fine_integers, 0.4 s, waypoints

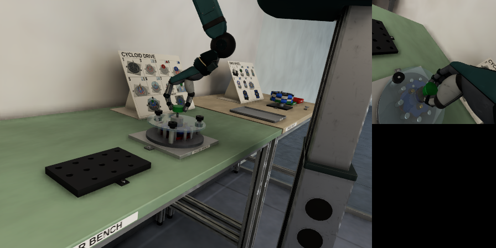R 357 60 120, 1 0 -100, 99 15 1, 29, tips 15 23 124, 24 67 126, 7 67 125. Base. Camera 16 809 297, 36 -89 -27, -91 -41 12
35708,6023,11950,20421,23806,48,2866,1549,2338,12417,2413,6701,12557,655,6706,12481,0,0,0

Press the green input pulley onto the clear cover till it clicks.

35598,6018,11263,21039,23365,608,1396,1697,4159,11940,2225,5548,12254,623,5753,12120,1,0,2
